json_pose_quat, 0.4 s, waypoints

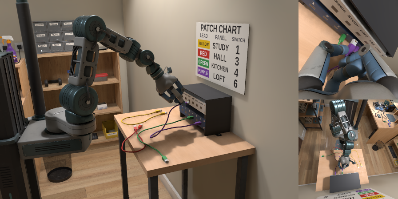R 595 -23 983, 60 -12 -79, 2 -99 17, 8, tips 0 -11 156, -15 0 130, 0 15 160, 23 0 97. Base. Camera 233 -1149 1372, 18 94 -30, 98 -20 -4
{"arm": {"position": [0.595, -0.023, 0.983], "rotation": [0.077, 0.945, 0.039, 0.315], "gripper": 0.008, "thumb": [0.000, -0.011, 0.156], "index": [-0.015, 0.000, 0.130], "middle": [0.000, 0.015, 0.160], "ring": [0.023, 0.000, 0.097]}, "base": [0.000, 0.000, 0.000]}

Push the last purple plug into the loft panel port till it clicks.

{"arm": {"position": [0.607, -0.022, 0.980], "rotation": [0.080, 0.958, 0.037, 0.272], "gripper": 0.000, "thumb": [0.000, -0.002, 0.151], "index": [-0.018, 0.000, 0.127], "middle": [0.000, -0.001, 0.151], "ring": [0.024, 0.000, 0.098]}}
